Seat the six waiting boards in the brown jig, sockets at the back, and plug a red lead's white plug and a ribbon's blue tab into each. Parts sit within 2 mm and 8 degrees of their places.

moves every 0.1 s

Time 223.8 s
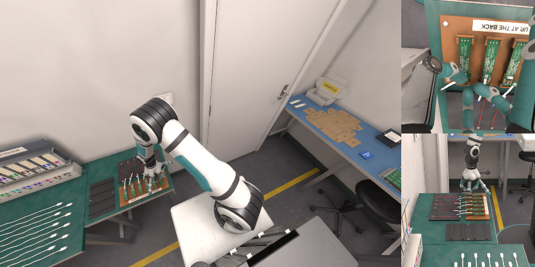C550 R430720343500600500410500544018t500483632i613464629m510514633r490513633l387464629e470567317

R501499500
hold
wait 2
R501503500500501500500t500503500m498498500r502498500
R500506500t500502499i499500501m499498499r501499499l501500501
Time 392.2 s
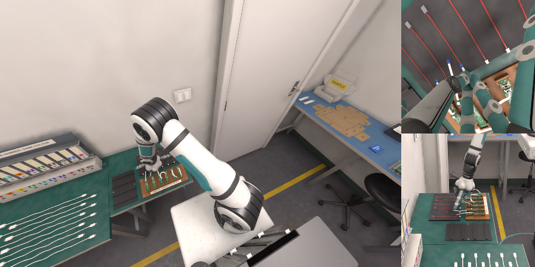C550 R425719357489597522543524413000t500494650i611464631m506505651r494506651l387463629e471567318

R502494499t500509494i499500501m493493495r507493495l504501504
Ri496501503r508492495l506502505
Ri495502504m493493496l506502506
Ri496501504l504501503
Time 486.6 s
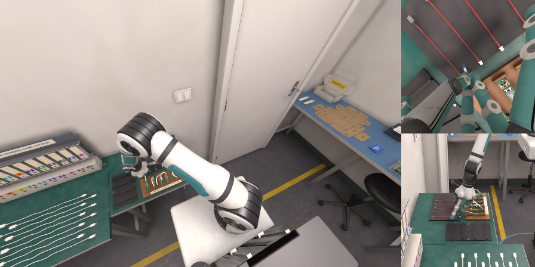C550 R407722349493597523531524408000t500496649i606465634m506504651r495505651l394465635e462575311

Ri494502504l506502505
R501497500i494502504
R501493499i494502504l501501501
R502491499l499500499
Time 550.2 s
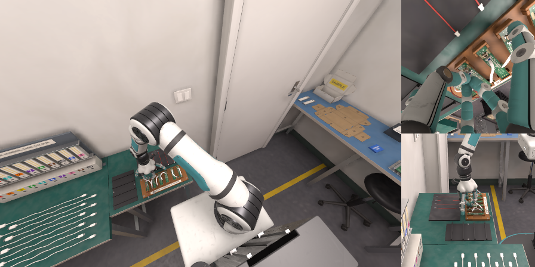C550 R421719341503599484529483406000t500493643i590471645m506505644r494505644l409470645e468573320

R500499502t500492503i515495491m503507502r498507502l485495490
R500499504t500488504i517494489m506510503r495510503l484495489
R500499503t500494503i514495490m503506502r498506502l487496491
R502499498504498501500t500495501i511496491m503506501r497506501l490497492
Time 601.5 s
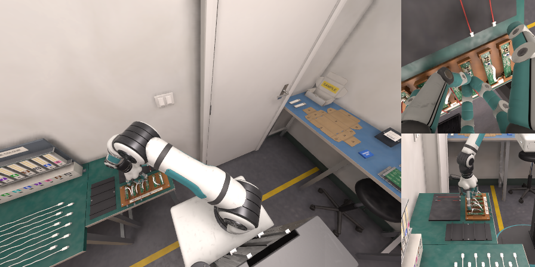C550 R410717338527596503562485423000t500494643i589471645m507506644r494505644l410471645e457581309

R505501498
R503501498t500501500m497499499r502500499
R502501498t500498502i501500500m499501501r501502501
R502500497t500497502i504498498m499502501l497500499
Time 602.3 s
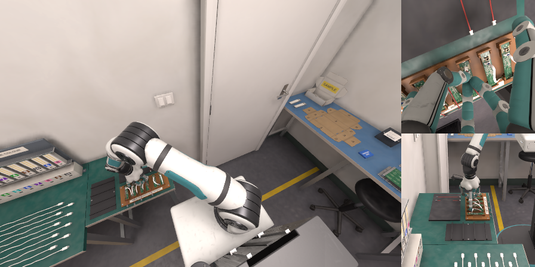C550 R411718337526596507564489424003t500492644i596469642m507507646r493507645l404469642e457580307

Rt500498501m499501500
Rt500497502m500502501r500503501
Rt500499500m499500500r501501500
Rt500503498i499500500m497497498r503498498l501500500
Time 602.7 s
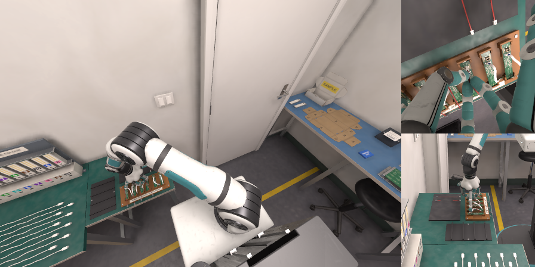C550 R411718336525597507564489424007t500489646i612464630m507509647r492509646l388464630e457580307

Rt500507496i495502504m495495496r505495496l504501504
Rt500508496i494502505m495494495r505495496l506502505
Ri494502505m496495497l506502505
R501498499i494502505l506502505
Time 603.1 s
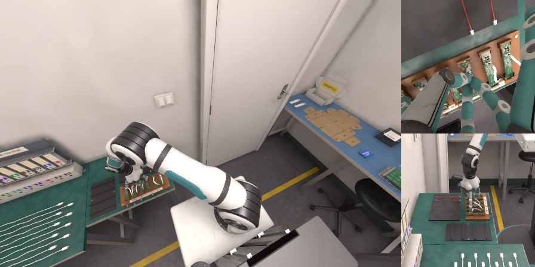C550 R411718336525597507564489424000t500495644i606465635m506506645r494506644l394465635e457580307

Ri494502504l506502505
Ri494502504l506502504
Ri494502504m496497497l506502504
Ri493502504l505502503
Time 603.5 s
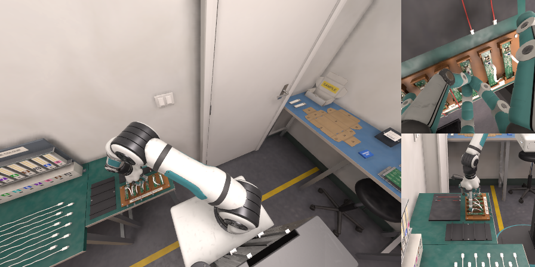C550 R411718336525597507564489424000t500494644i599468640m505505645r494506644l401468640e457580307

Ri493502504l505502503
Ri493502504l505502503
Ri494502503l504501502
Rl503501502
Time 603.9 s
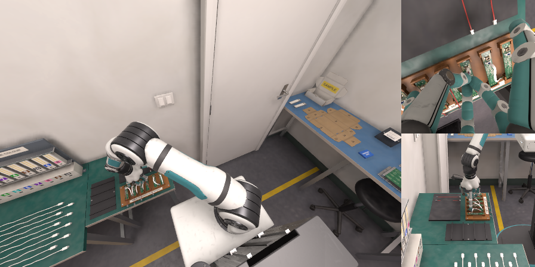C550 R411718336525597507564489424000t500495644i592470644m505506645r494506644l406469643e457580307

Rl503501501
R502499500499500500500
R502498501498499501500
R502498502496498502500l502501501
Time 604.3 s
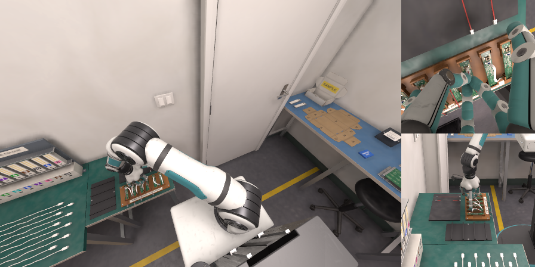C550 R411718336525597506564488424000t500495644i589471645m506506645r494506644l409471644e458580308

R502498502495497501500
R502498502496497501500
R502498502496498502500
R502497502495498501500
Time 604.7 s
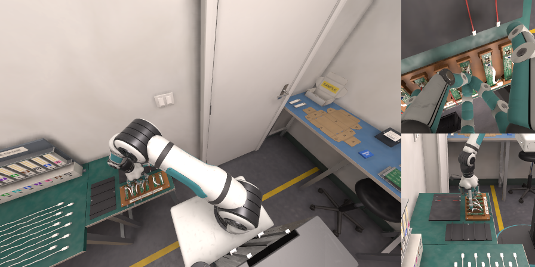C550 R411718337523597501567485428000t500495644i589471645m506506645r494506644l411471645e459579310

R502497502495498501500
R502498502496498501500
R503498502496497501500
R502498501496498501500
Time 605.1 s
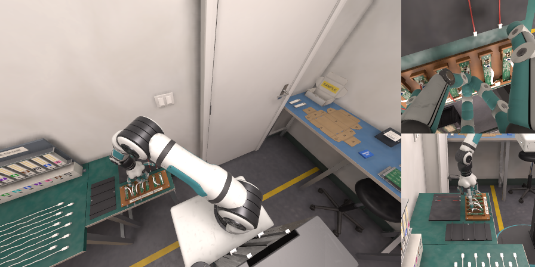C550 R412717338521598494570481432000t500495644i589471645m506506645r494506644l411471645e460579312

R498497499501501500500
R495497497506503498500
R494498495508504498500
R494499495508504498500
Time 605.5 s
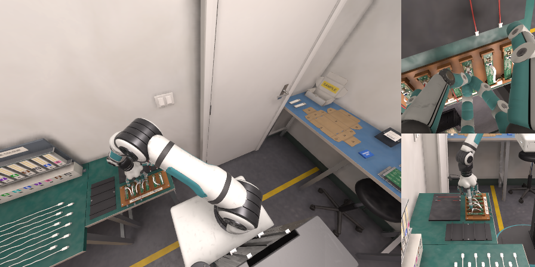C550 R409716337523597499568483428000t500495644i589471645m506506645r494506644l411471645e458580310

R494498496508504497500
R495498497508503497500
R497498498505502499500
hold
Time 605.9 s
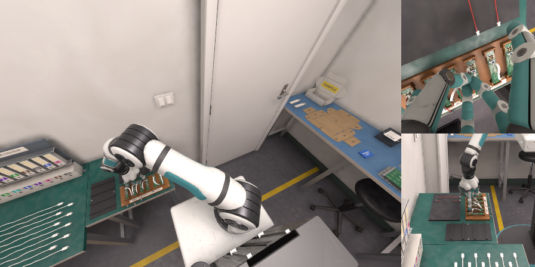C550 R407716337527596508564489424000t500495644i589471645m506506645r494506644l411471645e456581307

hold
hold
hold
hold
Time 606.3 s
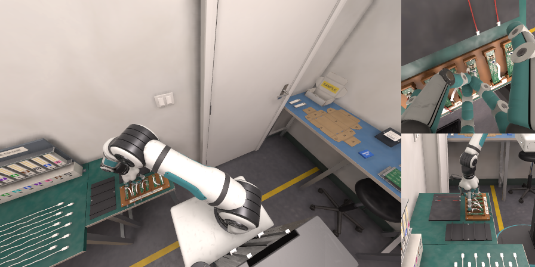C550 R407716336526596508564489424000t500495644i589471645m506506645r494506644l411471645e456581307

hold
R504499500498500502500
R506499501497500505500
R507500502497500506500
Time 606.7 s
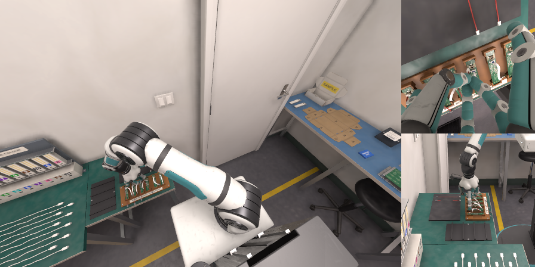C550 R408716337523597506564489424000t500495644i589471645m506506645r494506644l411471645e458579308

R507500501496500506500
R507500501496499506500
R507500501497499506500
R507500501497500506500
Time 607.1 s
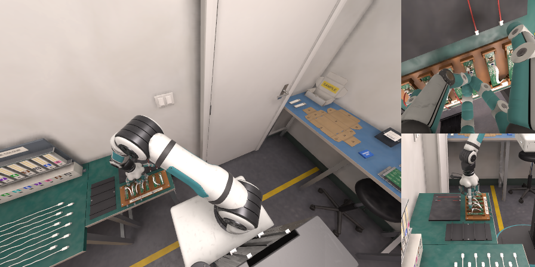C550 R410717337514599501566491425000t500495644i589471645m506506645r494506644l411471645e461576310

R506499502497500506500
R505500500498500503500
R502501498499500501500
R501501497
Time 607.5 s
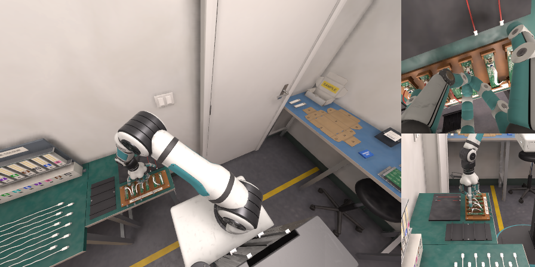C550 R411717337509600497566492425000t500495644i589471645m506506645r494506644l411471645e462574311

hold
R501499498
hold
R500500498
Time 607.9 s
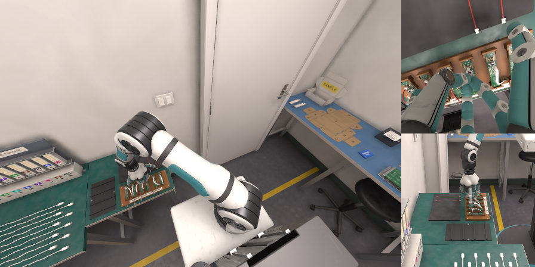C550 R411718337509600497566492425000t500495644i589471645m506506645r494506644l411471645e462574311

hold
hold
hold
hold
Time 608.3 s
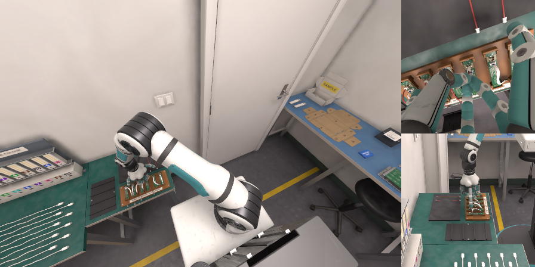C550 R411718336509600497566492425000t500495644i589471645m506506645r494506644l411471645e462574311

R501499500498500499500
R500499501496499498500
R500499502496499498500
R500499501496499498500
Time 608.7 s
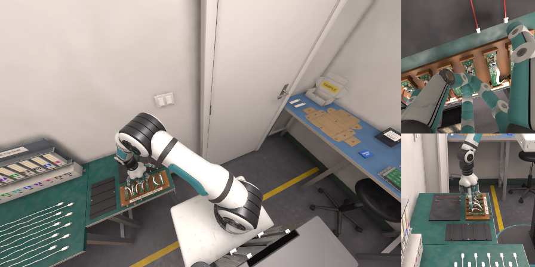C550 R411718337512599492566486426000t500495644i589471645m506506645r494506644l411471645e461576313

R500498501495499498500
R500499501495499497500
R500499502496499497500
R500499501496499498500
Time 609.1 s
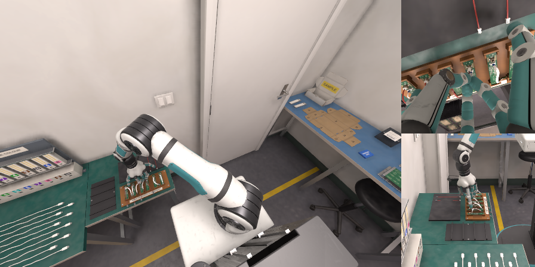C550 R410718337516598486567478429000t500495644i589471645m506506645r494506644l411471645e461580315

R501499501496499498500
R501499502496499498500
R500499502495499498500
R500500501496499497500
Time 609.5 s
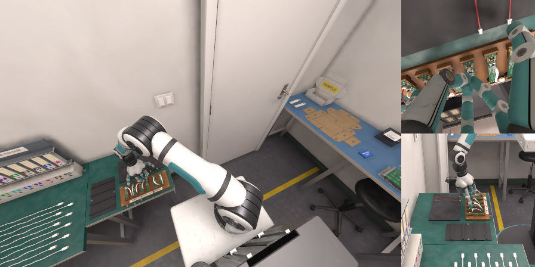C550 R410718338519596480567472431000t500495644i589471645m506506645r494506644l411471645e460583317

R501500501497499498500
hold
R501500500499501500500
R501500500
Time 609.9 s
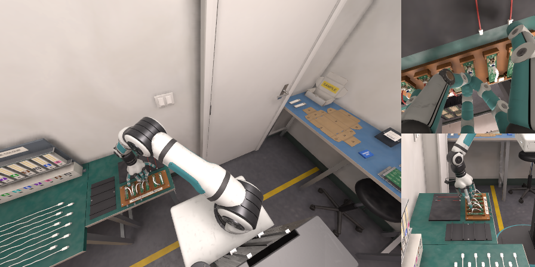C550 R410718338521595477567469432000t500495644i589471645m506506645r494506644l411471645e459586318

R502499500500502502500
R503498500501503504500
R504498500502504504500
R504499499502504504500
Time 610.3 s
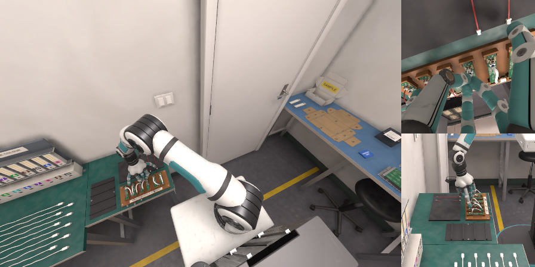C550 R411718338515596478565473429000t500495644i589471645m506506645r494506644l411471645e461583318

R503499499502504505500
R503499499502504505500
R503498500501503504500
R503499499501504504500
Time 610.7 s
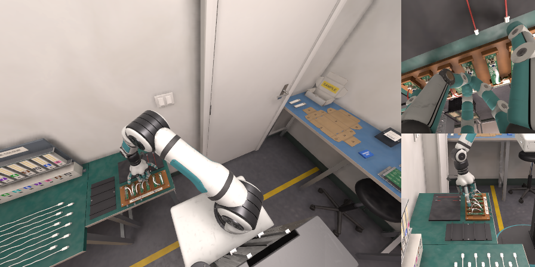C550 R411718338508597479562479425000t500495644i589471645m506506645r494506644l411471645e463579318

R503499499501506504500
R503499500500507504500
R503499500500507504500
R503499500500507504500
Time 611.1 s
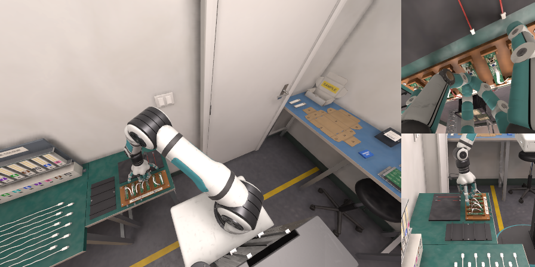C550 R412719338499598479555483418000t500495644i589471645m506506645r494506644l411471645e465576319

R502499500500504503500
hold
hold
R502500499
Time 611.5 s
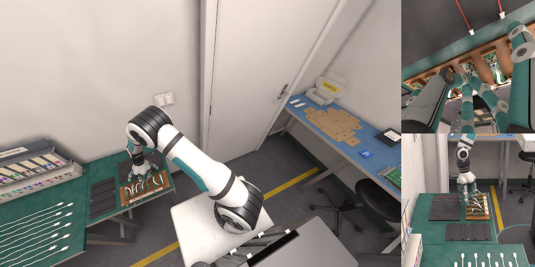C550 R412719338497598479553484417000t500495644i589471645m506506645r494506644l411471645e466575319

Rt500503498
R501500500t500499500i506498497m499500499r502500500l494498497
R500499501t500491502i513496492m503506501r498506501l485495491
R499499502t500486503i518494489m506510502r495510502l482494489
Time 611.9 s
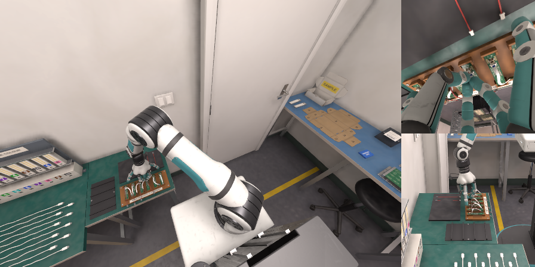C550 R412719339497598479553484417006t500489645i597468640m508508645r493509645l402468640e465576319

R499499502501501500500t500494503i514495490m501505502r498504502l485495489
R502499498504503501500t500496501i510497492m502505501r498504501l489496491
R504500493508504501500t500496500i507498494m503504500r497504500l496498496
R505500491511505500500t500492500m505507500r495507500
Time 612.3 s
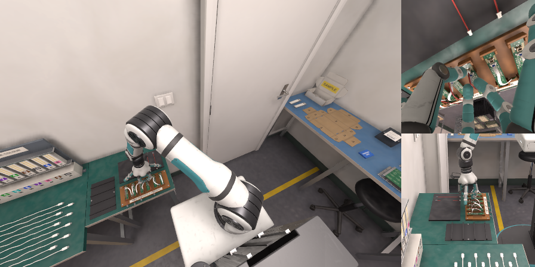C550 R412720338496599487549491414021t500481646i611464630m511515646r489515646l390464631e465574317

R505501491511505500500t500490500m506508500r494509500l497499497
R505501492511505500500t500490500m506509500r494509501
R505501492510505500500t500493500m504506500
R504500492509504500500
